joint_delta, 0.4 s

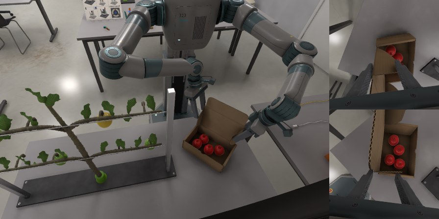R joints 87 26 -104 125 -117 70 63, 504 -13 193, 23 21 -95, 67 -74 0, 61. L joints 82 27 -89 72 102 -86 -94, 666 135 194, -23 -21 -95, 68 -74 0, 61. Torso joints 779. Camera 1071 -287 887, -66 10 -75, 14 99 1

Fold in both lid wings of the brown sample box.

R497476505479499499500478 L501516491551502514531479
